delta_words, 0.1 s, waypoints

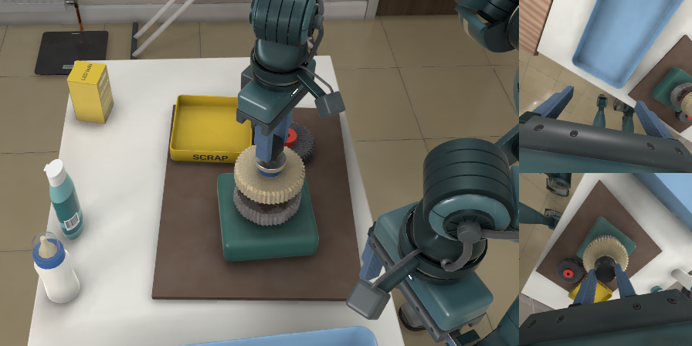R 45 601 561, 0 100 1, -55 1 -83, 32. L 169 551 278, 0 100 0, -42 0 91, 110. Base. Camera 804, 3 76 64, 100 -5 0

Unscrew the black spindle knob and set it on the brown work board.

R up 1 ccw 37 tipright 1 close 3 L right 0 B500500500
